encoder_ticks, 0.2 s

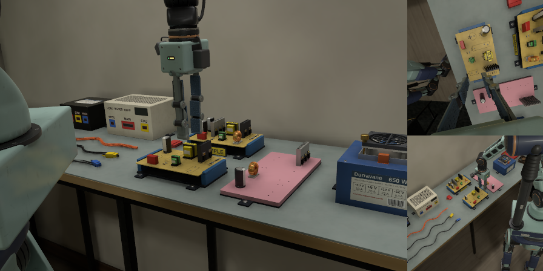R joints -30 38 35 109 -32 43 -60, 280 393 129, 0 0 -100, 60 80 0, 39. Torso joints 407. Base. Camera 266 -428 350, 5 96 -28, 100 -7 -5
1711,2484,2450,3291,1686,2532,1368,39,407,0,0,2048

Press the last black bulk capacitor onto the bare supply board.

1797,2479,2457,3291,1692,2542,1281,38,407,0,0,2048
